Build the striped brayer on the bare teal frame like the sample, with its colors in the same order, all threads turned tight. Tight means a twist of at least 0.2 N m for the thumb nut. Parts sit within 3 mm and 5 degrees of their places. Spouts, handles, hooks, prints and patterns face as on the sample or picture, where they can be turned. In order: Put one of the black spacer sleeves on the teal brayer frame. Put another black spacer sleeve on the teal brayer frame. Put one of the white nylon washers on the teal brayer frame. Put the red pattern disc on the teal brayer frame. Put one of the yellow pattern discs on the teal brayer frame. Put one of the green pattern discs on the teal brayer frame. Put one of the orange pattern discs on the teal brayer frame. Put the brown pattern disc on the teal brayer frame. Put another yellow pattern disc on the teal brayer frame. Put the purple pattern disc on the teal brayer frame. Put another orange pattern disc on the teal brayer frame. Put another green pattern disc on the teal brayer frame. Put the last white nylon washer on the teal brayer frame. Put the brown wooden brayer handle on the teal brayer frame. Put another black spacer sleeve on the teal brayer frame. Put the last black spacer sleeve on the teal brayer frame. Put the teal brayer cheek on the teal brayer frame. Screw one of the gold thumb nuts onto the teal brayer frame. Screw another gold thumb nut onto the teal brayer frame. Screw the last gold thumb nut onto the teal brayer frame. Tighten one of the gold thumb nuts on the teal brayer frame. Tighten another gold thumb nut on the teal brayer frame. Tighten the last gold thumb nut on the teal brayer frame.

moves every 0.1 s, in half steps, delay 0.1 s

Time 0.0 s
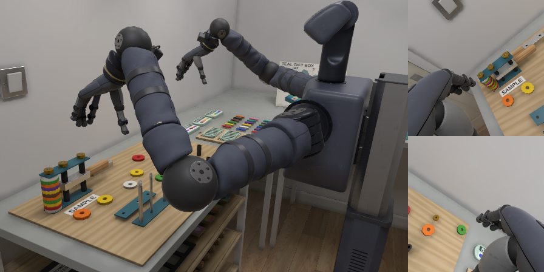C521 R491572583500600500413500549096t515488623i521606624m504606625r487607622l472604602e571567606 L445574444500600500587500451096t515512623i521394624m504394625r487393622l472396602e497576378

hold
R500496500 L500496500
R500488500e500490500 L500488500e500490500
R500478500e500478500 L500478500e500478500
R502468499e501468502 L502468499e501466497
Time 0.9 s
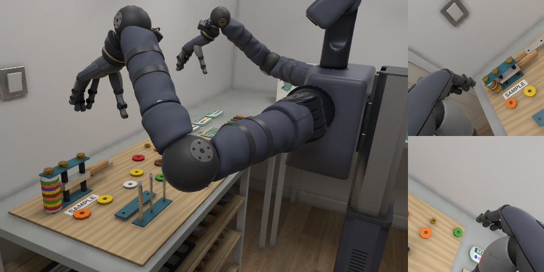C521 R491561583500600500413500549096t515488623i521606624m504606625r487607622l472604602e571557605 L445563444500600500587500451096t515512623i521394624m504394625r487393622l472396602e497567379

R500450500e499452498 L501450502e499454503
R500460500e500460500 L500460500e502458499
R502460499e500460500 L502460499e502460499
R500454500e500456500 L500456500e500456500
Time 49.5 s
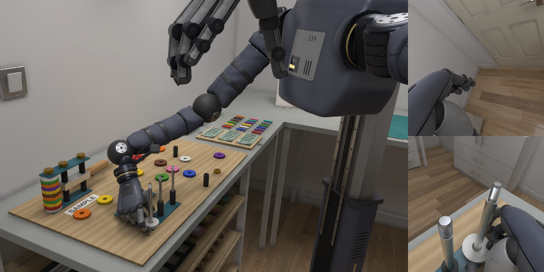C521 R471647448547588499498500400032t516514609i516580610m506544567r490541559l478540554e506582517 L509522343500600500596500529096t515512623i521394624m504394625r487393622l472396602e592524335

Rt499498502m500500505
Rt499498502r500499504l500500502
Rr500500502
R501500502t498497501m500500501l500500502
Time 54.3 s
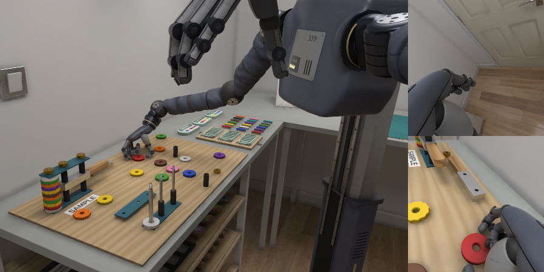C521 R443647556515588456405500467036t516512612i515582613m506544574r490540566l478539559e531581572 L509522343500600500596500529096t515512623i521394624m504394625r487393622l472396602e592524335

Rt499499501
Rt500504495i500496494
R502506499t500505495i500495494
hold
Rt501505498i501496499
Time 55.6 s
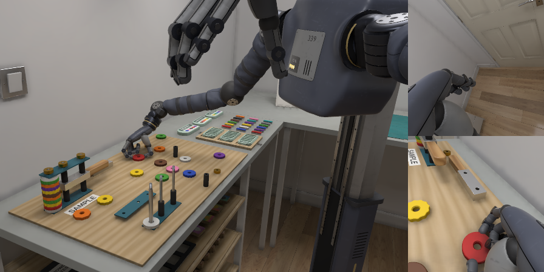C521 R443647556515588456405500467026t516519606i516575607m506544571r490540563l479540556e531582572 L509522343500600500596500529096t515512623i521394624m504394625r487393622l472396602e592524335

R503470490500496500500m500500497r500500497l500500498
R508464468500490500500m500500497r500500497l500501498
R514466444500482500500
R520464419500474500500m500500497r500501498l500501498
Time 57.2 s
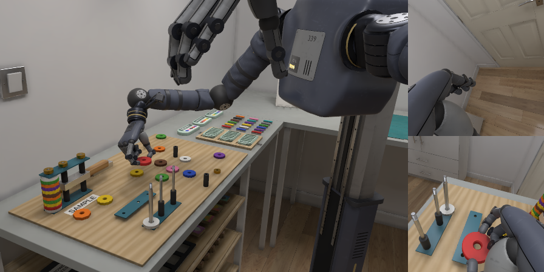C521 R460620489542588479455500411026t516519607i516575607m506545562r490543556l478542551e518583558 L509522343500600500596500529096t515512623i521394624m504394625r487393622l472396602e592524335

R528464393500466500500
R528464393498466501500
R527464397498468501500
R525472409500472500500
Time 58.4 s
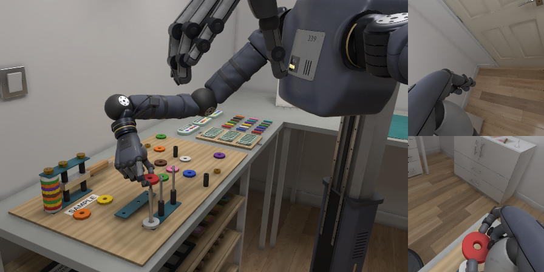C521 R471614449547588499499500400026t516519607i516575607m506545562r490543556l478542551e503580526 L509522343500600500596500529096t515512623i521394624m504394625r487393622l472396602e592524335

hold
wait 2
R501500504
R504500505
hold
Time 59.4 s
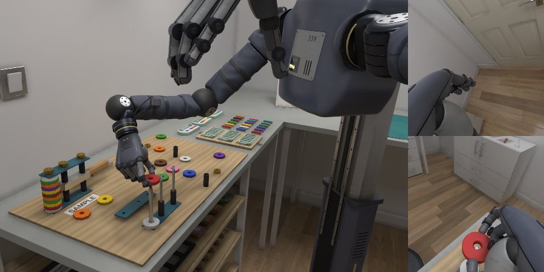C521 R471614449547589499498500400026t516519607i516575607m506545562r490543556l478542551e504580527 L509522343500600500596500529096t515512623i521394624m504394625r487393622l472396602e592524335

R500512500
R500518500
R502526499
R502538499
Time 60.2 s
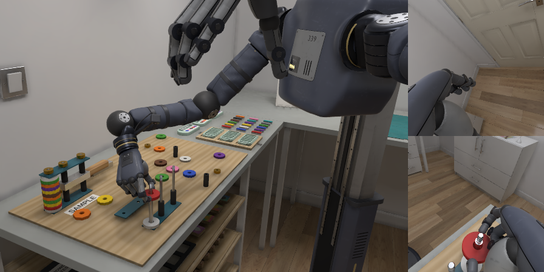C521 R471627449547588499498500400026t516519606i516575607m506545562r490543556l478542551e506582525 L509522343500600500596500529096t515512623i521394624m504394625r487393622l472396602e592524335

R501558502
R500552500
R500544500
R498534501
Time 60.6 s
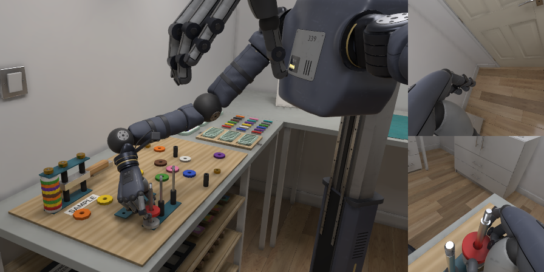C521 R471639449547588499499500400026t516519606i516575607m506545562r490543556l478542551e507583521 L509522343500600500596500529096t515512623i521394624m504394625r487393622l472396602e592524335

R500522500
R500510500
hold
hold
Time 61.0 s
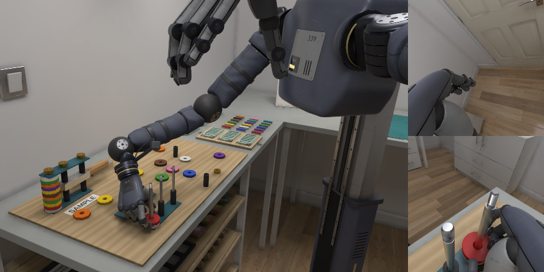C521 R471645449547588499498500400026t516519606i516575607m506545562r490543556l478542551e507583519 L509522343500600500596500529096t515512623i521394624m504394625r487393622l472396602e592524335

hold
Rt500504499i501495499
Rt499500500i500499500
Rt499499500i500501500
Rt499497501i499503500
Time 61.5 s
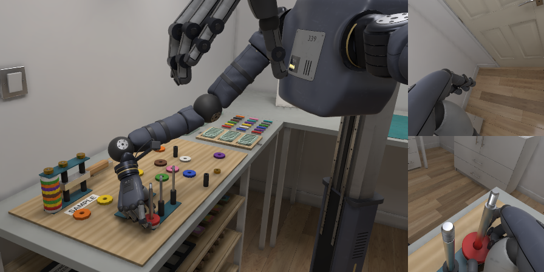C521 R471645449547588499498500400027t516519607i516576608m506545562r490543556l478542551e507583519 L509522343500600500596500529096t515512623i521394624m504394625r487393622l472396602e592524335

Rt500496503i499503503
Rt499495504i499505505m500499503r500499502l500499501
Ri500503504m500499506r500497503l500500503
Rt500498502i500501502r500499505l500499503
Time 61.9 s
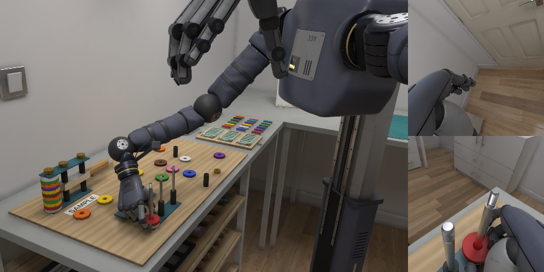C521 R471645449547588499498500400034t515514610i515582612m506544564r490542557l478541552e507583519 L509522343500600500596500529096t515512623i521394624m504394625r487393622l472396602e592524335

Rt500499501m500500506r500499503l501498506
Rm500500506r500500502
R500492500r500500502l500500503
R500474500m500500503r500500502l500500502
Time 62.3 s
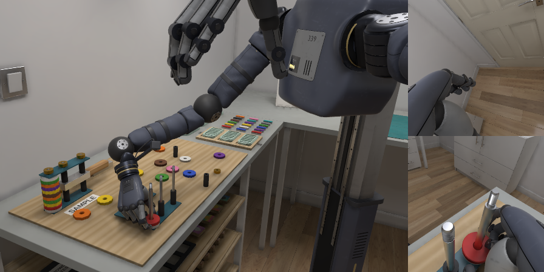C521 R471644449547588499498500400036t515512612i515582613m506544572r490541561l479539558e507583519 L509522343500600500596500529096t515512623i521394624m504394625r487393622l472396602e592524335

R501454502r500500502
R501436502r500500502
R501420502r500500502
R501404502r500500502
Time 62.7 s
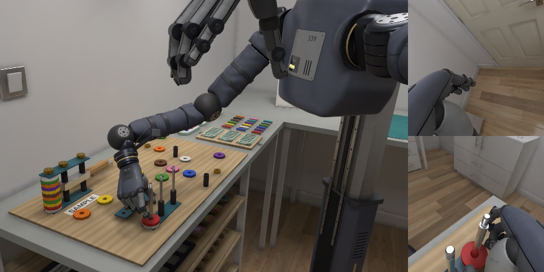C521 R471633449546589499498500400036t515512612i515582613m506544574r490541564l478539559e507583522 L509522343500600500596500529096t515512623i521394624m504394625r487393622l472396602e592524335

R498404507
R495416515499504498500r500499501
R490436527499508498500
R487456541499508498500
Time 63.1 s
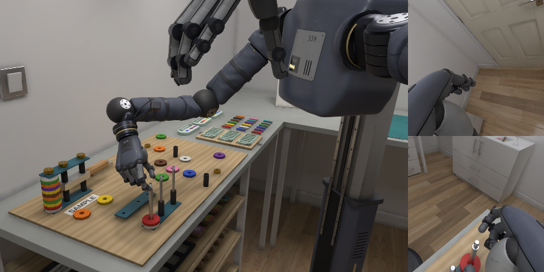C521 R470615451547589498496500400036t515512612i515582613m506544574r490540566l478539559e505581528 L509522343500600500596500529096t515512623i521394624m504394625r487393622l472396602e592524335

R483478555502510499500
R479498567500514500500
R477520578499518498500
R472536588499520498500
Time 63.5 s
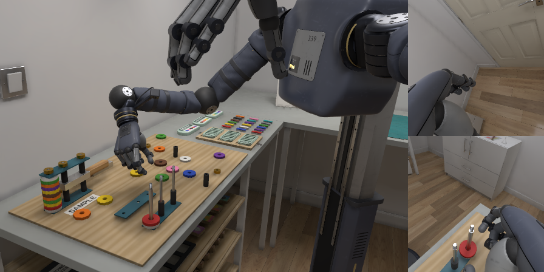C521 R467611463546588494487500401036t515512612i515582613m506544574r490540566l478539559e505581537 L509522343500600500596500529096t515512623i521394624m504394625r487393622l472396602e592524335

R470546595500522500500
R469548598500522500500
R470550595500522500500
R470550595500522500500
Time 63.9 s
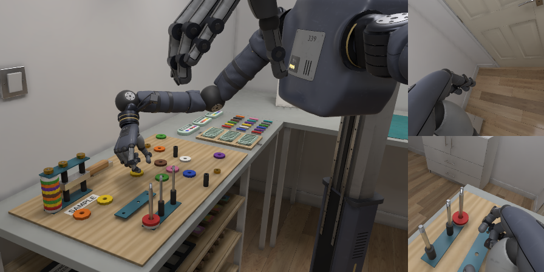C521 R461619481545588487473500404036t515512612i515582613m506544574r490540566l478539559e511582549 L509522343500600500596500529096t515512623i521394624m504394625r487393622l472396602e592524335

R470548595502520499500
R470548595502520499500
R469548593501522502500
R470546591501522502500
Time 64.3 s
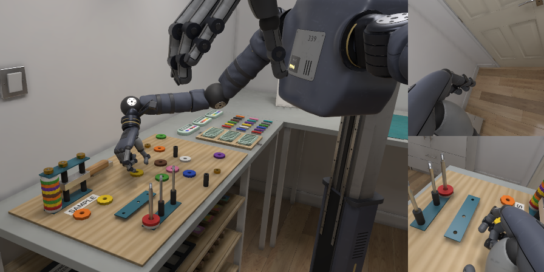C521 R454631503543588480457500410036t515512612i515582613m506544574r490540566l478539559e516582558 L509522343500600500596500529096t515512623i521394624m504394625r487393622l472396602e592524335

R474542583500518500500
R480536569500516500500
R483526553500512500500
R488518538503508501500
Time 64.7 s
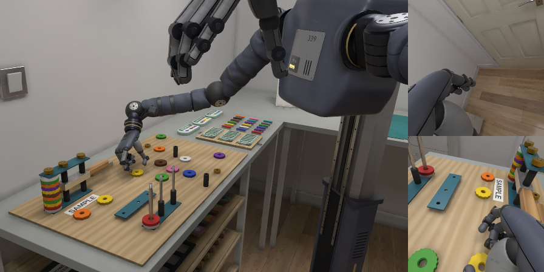C521 R449639518540588474446500416036t515512612i515582613m506544574r490540566l478539559e517580561 L509522343500600500596500529096t515512623i521394624m504394625r487393622l472396602e592524335

R493510522503504501500
R499506509500502500500
hold
R500500500500500500500
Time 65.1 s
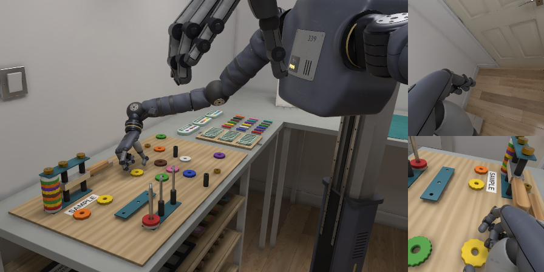C521 R448642524539588473443500418036t515512612i515582613m506544574r490540566l478539559e516580561 L509522343500600500596500529096t515512623i521394624m504394625r487393622l472396602e592524335

hold
R500506500t500499501i500501501
R502518499
R501526497
R500526500
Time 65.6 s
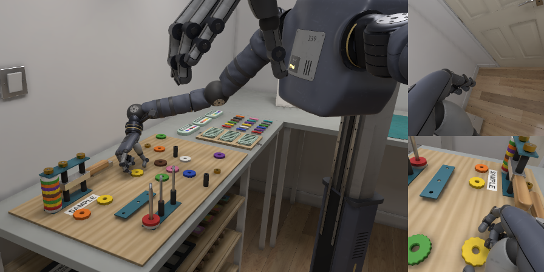C521 R448644524539588473443500418037t515511612i515583614m506544574r490540566l478539559e516580561 L509522343500600500596500529096t515512623i521394624m504394625r487393622l472396602e592524335

R500518500
R500510500
hold
Rt499501500
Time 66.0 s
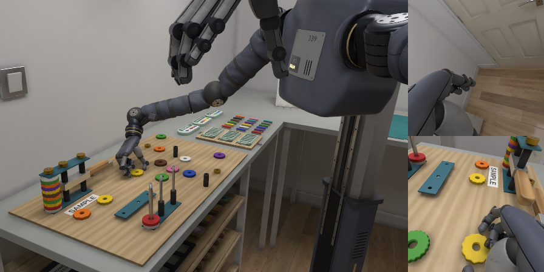C521 R447646524538588473443500418038t516511612i515582614m506544574r490540566l478539559e514580559 L509522343500600500596500529096t515512623i521394624m504394625r487393622l472396602e592524335

hold
Rt500506495i500495494
R502506499
Ri501495496
Rt501504498i501496499
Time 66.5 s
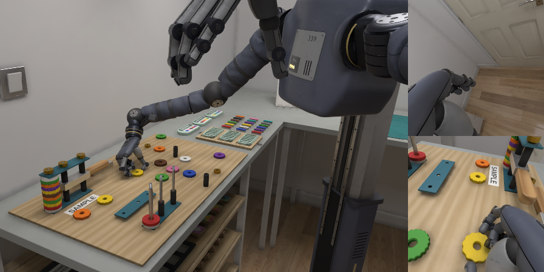C521 R448647524539588473443500418030t516516608i516578608m506544574r490540566l478539559e514580559 L509522343500600500596500529096t515512623i521394624m504394625r487393622l472396602e592524335

Rt501505499i501495500
Rt500501499i500499499
Rt500504499i500496498m500500499r500501499l501500499
Rt500507498i501493497m500500497r500500497l501500497
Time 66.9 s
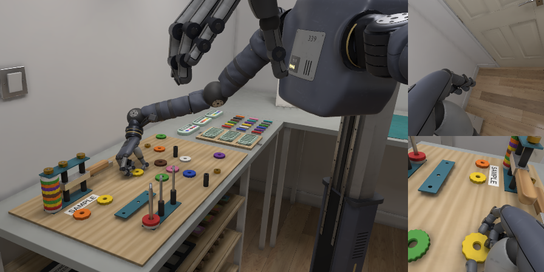C521 R448647524538588473443500418028t516517607i516576608m506544574r490540566l478539559e514580558 L509522343500600500596500529096t515512623i521394624m504394625r487393622l472396602e592524335

Rt500508499i501492498
Rt500508498i501492498m500500497r500500497l500500497
R499492498m500500497r500500497
R501476496m500500497r500500497l500501498
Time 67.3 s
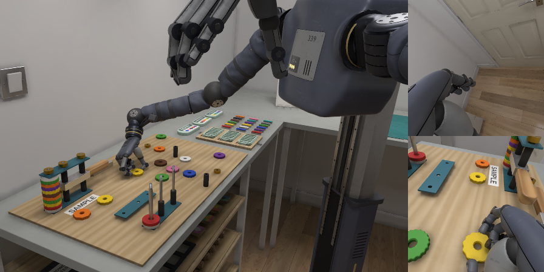C521 R448647524539588473443500418026t516519607i516575607m506544571r490540562l479540556e514580558 L509522343500600500596500529096t515512623i521394624m504394625r487393622l472396602e592524335

R505464483500496500500m500500497r500500497l501501498
R513460464500490500500
R519460440500484500500t500507498m500500497r500501497l500501498
R525458421500478500500e497502492
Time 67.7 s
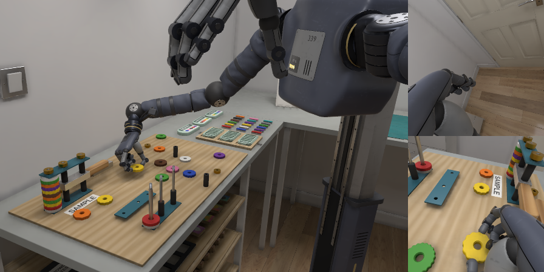C521 R449640519540588475447500415026t516519607i516576607m506544567r490540559l479541553e516580560 L509522343500600500596500529096t515512623i521394624m504394625r487393622l472396602e592524335

R529454407500476500500i501491498m500500497l500501498
R529452403499474498500r499501499l500501499
R531454402499474498500
R530454405500474500500m500501499r500501499
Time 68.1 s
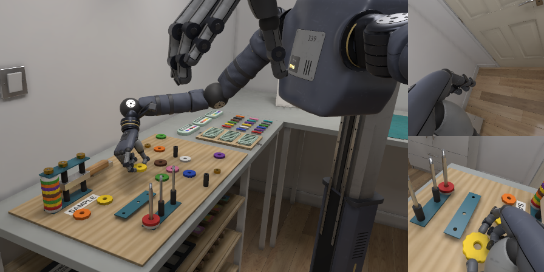C521 R455630499544588483463500407026t516519607i516575607m506544564r490541557l478542551e515581557 L509522343500600500596500529096t515512623i521394624m504394625r487393622l472396602e592524335

R532454404498474501500
R530452405498476501500
R530454405500476500500r499501499
R529454403500474500500
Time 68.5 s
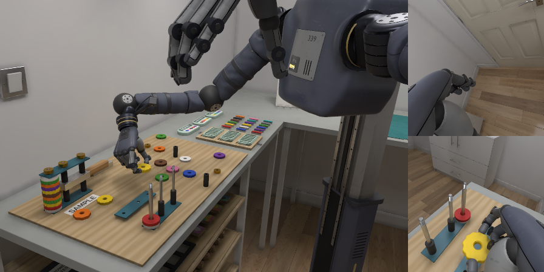C521 R462621479546588491480500402026t516519607i516575607m506545563r490542556l478542551e510582548 L509522343500600500596500529096t515512623i521394624m504394625r487393622l472396602e592524335

R529454403499474498500
R531454407499476498500
R528462416500478500500
R522474431498482501500
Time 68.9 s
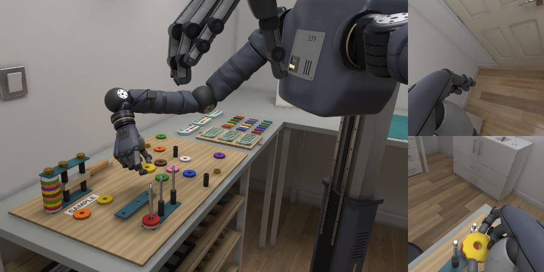C521 R467612461547588499497500400026t516519607i516575607m506545563r490542556l478542551e504580534 L509522343500600500596500529096t515512623i521394624m504394625r487393622l472396602e592524335

R516490450498486501500
R510508469500492500500
R505520483500496500500
R502526495
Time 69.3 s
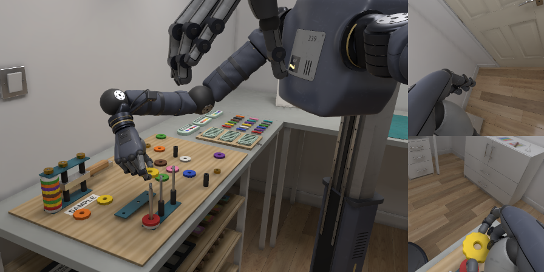C521 R471610449547588504508500400026t516519607i516575607m506545563r490543556l478542551e501577524 L509522343500600500596500529096t515512623i521394624m504394625r487393622l472396602e592524335

R502522499
hold
hold
hold
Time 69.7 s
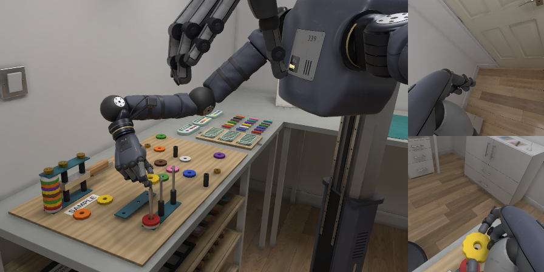C521 R471614449547588504508500400026t516519607i516575607m506545563r490542556l478542551e501578523 L509522343500600500596500529096t515512623i521394624m504394625r487393622l472396602e592524335

R500500500
R501502502
R503506501
R503510501
R500512500
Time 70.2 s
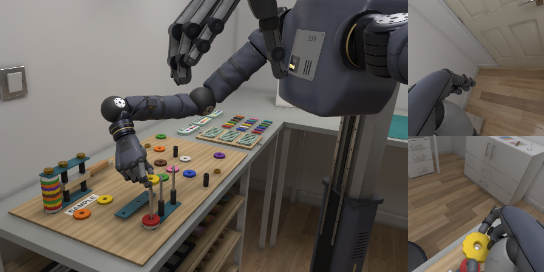C521 R471615449547588504508500400026t516519607i516575607m506545563r490543556l478542551e502578523 L509522343500600500596500529096t515512623i521394624m504394625r487393622l472396602e592524335

R500512500
R500518500
R500530500
R500544500
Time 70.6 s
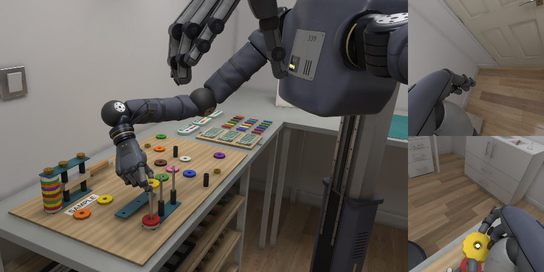C521 R471618449547588504508500400026t516519607i516575607m506545563r490542556l478542551e502579523 L509522343500600500596500529096t515512623i521394624m504394625r487393622l472396602e592524335

R500556500
R500564500
R500566500
R500562500
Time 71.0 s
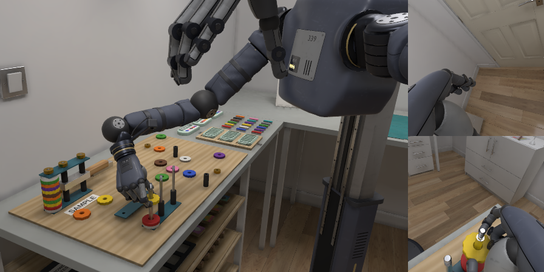C521 R471630449547588504509500400026t516519607i516575607m506545563r490543556l478542551e504580521 L509522343500600500596500529096t515512623i521394624m504394625r487393622l472396602e592524335

R500554500
R500540500
R501526502
R501512502
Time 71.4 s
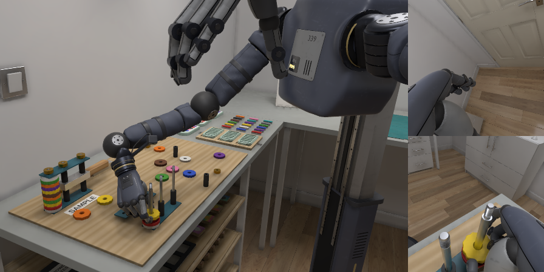C521 R471641449547588504508500400026t516519607i516575607m506545563r489543556l478542551e504580516 L509522343500600500596500529096t515512623i521394624m504394625r487393622l472396602e592524335

R500504500
hold
R500500500
Rt500506499i501493499
Rt500502500i500498500
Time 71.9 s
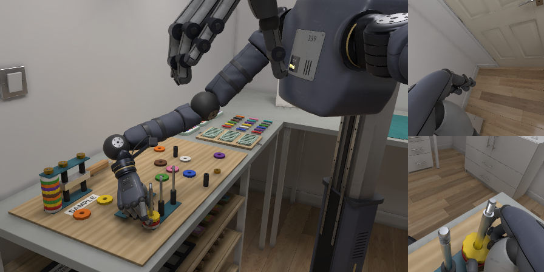C521 R471642449547588504508500400026t516519607i516575607m506545563r489543556l478542551e504580516 L509522343500600500596500529096t515512623i521394624m504394625r487393622l472396602e592524335

Rt500499500i500501500
Rt500498500i500502499
R500500500t499497502i499503501
Rt499496504i499504504
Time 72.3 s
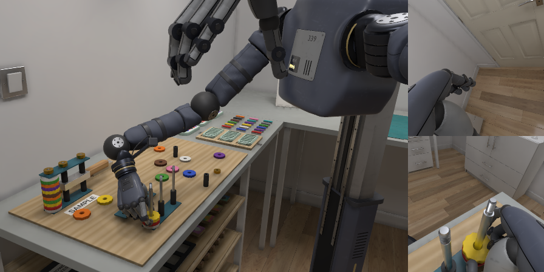C521 R471642449547588504508500400029t516517607i516577608m506545563r490543556l478542551e504580516 L509522343500600500596500529096t515512623i521394624m504394625r487393622l472396602e592524335

Rt499495504i499504505m500499505r500500503l501498503
Rm500500506r500499503l500499503
Rm500500506r500498507l501498505
Rm500500506r500500504l500499503
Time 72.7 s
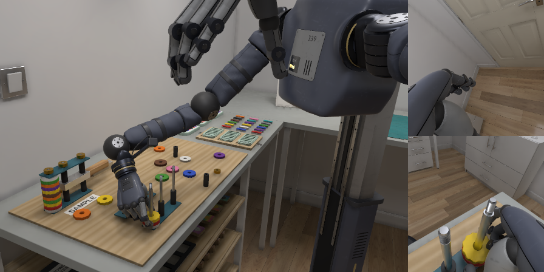C521 R471642449547588504508500400036t515512611i515582612m506544567r490542558l478541553e504580516 L509522343500600500596500529096t515512623i521394624m504394625r487393622l472396602e592524335

R500496500m500499505r500500503l500500503
R500482500r500500502l500500502
R501466502r500500502
R501448502r500500502
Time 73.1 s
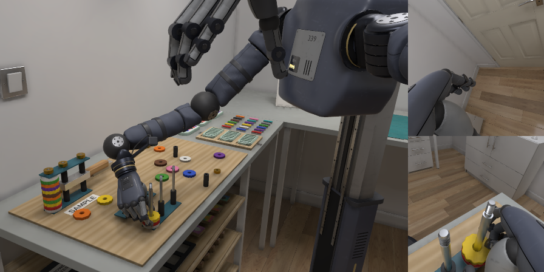C521 R471641449547588504508500400036t515512611i515582613m506544574r490541563l478540557e504580516 L509522343500600500596500529096t515512623i521394624m504394625r487393622l472396602e592524335

R501432502r500500502l501500501
R501416502
R499406503r500499501l500499501
R499412509500504500500l500499501e487488528
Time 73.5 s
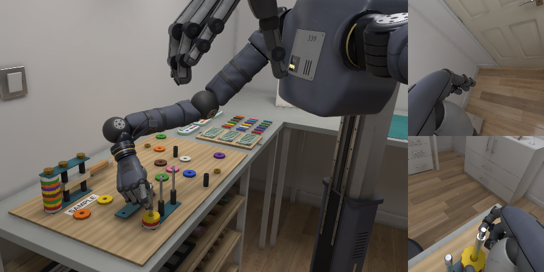C521 R471627449546589504508500400036t515512611i515582613m506544574r490541565l479540559e504580521 L509522343500600500596500529096t515512623i521394624m504394625r487393622l472396602e592524335

R500426517499508498500e490492533
R501446527501512497500
R500462536501516497500
R499480547500520500500
